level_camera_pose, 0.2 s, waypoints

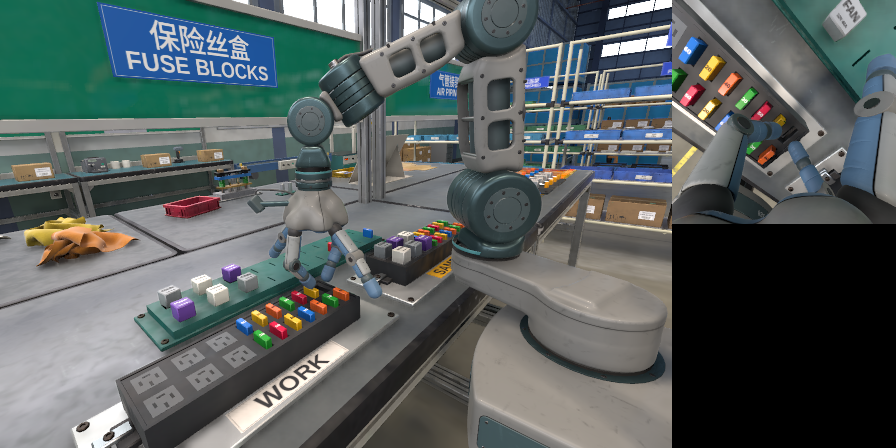R -43 252 519, -2 100 -1, 68 2 73, 20, tips 0 -17 155, 124 0 138, 0 22 157, -124 0 138. Base. Camera 326, -1 29 96, 100 4 0
R489563380498600499568502573020t500500500i500500500m500500500r500500500 B500500500

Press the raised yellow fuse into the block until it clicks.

R489558382500600500568500573031t500489506m500501500
